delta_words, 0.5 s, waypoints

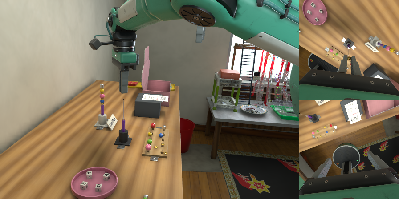R 191 62 892, 0 100 0, 28 0 96, 110. L -74 219 723, 0 100 1, -38 -1 93, 12. Base. Camera 414, 2 33 94, 100 -5 0

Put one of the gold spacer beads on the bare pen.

R right 0 tipaway 0 L right 2 down 8 tipaway 0 close 3 B500500500
